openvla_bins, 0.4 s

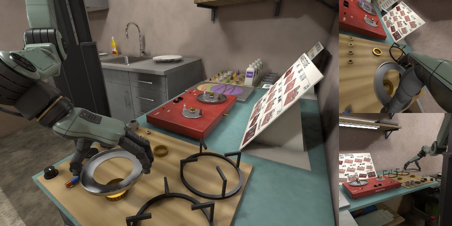R -133 126 419, 7 90 43, 98 -14 14, 115, tips 19 -25 141, 27 135 143, 5 137 144, -16 132 142. Base. Camera 373, -4 -90 -43

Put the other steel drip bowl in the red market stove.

155 95 158 128 130 129 255 128 128 128 128 128 128 128 128 128 128 128 128 128 128 128
